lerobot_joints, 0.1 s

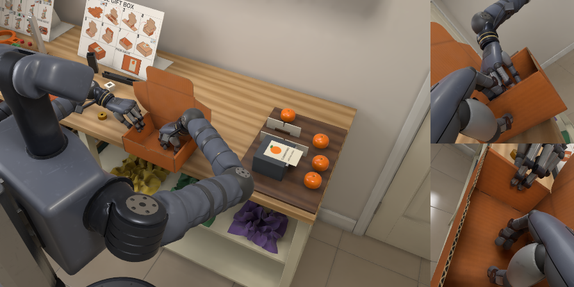R joints 65 7 -83 74 80 -52 -26, 499 136 817, 0 0 -100, 6 100 0, 33, tips 15 22 124, 23 69 125, 6 70 124, -10 41 62, -22 40 56. L joints 9 45 -4 85 116 -79 -83, 469 279 849, 14 -56 -82, -19 80 -57, 14, tips 15 -36 122, 23 -65 125, 6 -65 125, -10 -41 60, -22 -40 55. Torso joints 672. Base. Camera -170 -604 1815, 56 45 -70, 64 -77 2
{"right_j1.pos": 65.0, "right_j2.pos": 6.9, "right_j3.pos": -82.9, "right_j4.pos": 74.3, "right_j5.pos": 80.4, "right_j6.pos": -52.5, "right_j7.pos": -25.8, "right_grip.pos": 34, "right_thumb_x.pos": 15.5, "right_thumb_y.pos": 21.8, "right_thumb_z.pos": 123.7, "right_index_x.pos": 22.9, "right_index_y.pos": 68.7, "right_index_z.pos": 124.9, "right_middle_x.pos": 6.0, "right_middle_y.pos": 70.5, "right_middle_z.pos": 124.4, "right_ring_x.pos": -9.7, "right_ring_y.pos": 40.6, "right_ring_z.pos": 61.9, "right_little_x.pos": -21.6, "right_little_y.pos": 39.6, "right_little_z.pos": 56.0, "left_j1.pos": 9.4, "left_j2.pos": 44.9, "left_j3.pos": -3.7, "left_j4.pos": 85.0, "left_j5.pos": 115.9, "left_j6.pos": -78.7, "left_j7.pos": -83.0, "left_grip.pos": 15, "left_thumb_x.pos": 15.4, "left_thumb_y.pos": -36.0, "left_thumb_z.pos": 122.5, "left_index_x.pos": 23.5, "left_index_y.pos": -64.8, "left_index_z.pos": 125.0, "left_middle_x.pos": 6.3, "left_middle_y.pos": -65.4, "left_middle_z.pos": 125.4, "left_ring_x.pos": -10.1, "left_ring_y.pos": -41.2, "left_ring_z.pos": 60.1, "left_little_x.pos": -21.6, "left_little_y.pos": -40.3, "left_little_z.pos": 54.6, "t1.pos": 672.3, "forward.pos": 0.0, "left.pos": 0.0, "turn_left.pos": 0.0}

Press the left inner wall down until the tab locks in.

{"right_j1.pos": 63.8, "right_j2.pos": 6.5, "right_j3.pos": -83.3, "right_j4.pos": 72.7, "right_j5.pos": 80.5, "right_j6.pos": -51.6, "right_j7.pos": -27.4, "right_grip.pos": 32, "right_thumb_x.pos": 15.4, "right_thumb_y.pos": 25.1, "right_thumb_z.pos": 123.7, "right_index_x.pos": 23.1, "right_index_y.pos": 70.0, "right_index_z.pos": 125.0, "right_middle_x.pos": 6.0, "right_middle_y.pos": 70.6, "right_middle_z.pos": 124.4, "right_ring_x.pos": -9.7, "right_ring_y.pos": 40.6, "right_ring_z.pos": 61.7, "right_little_x.pos": -21.3, "right_little_y.pos": 39.6, "right_little_z.pos": 55.9, "left_j1.pos": 13.4, "left_j2.pos": 49.6, "left_j3.pos": -10.2, "left_j4.pos": 91.8, "left_j5.pos": 105.0, "left_j6.pos": -75.4, "left_j7.pos": -72.0, "left_grip.pos": 0, "left_thumb_x.pos": 17.8, "left_thumb_y.pos": -54.9, "left_thumb_z.pos": 115.0, "left_index_x.pos": 21.6, "left_index_y.pos": -52.8, "left_index_z.pos": 121.5, "left_middle_x.pos": 5.5, "left_middle_y.pos": -52.9, "left_middle_z.pos": 119.9, "left_ring_x.pos": -10.1, "left_ring_y.pos": -41.7, "left_ring_z.pos": 59.5, "left_little_x.pos": -21.6, "left_little_y.pos": -40.3, "left_little_z.pos": 53.6, "t1.pos": 671.3, "forward.pos": 0.1, "left.pos": 0.0, "turn_left.pos": 0.0}
